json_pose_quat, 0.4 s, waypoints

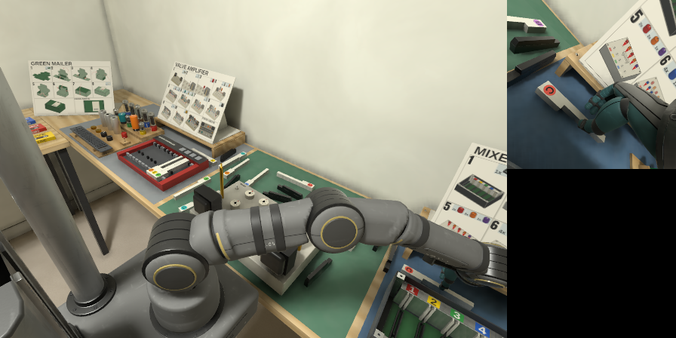R 518 -420 42, 0 0 -100, 100 -3 0, 21, tips 13 23 105, 18 57 106, 3 56 106. Base. Camera -90 -268 610, 66 51 -56, 64 -77 5
{"arm": {"position": [0.518, -0.420, 0.042], "rotation": [0.001, -0.719, -0.695, 0.001], "gripper": 0.021, "thumb": [0.013, 0.023, 0.105], "index": [0.018, 0.057, 0.106], "middle": [0.003, 0.056, 0.106]}, "base": [0.000, 0.000, 0.000]}

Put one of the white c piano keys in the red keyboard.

{"arm": {"position": [0.519, -0.419, 0.019], "rotation": [0.000, -0.716, -0.698, 0.001], "thumb": [0.013, 0.023, 0.104]}}
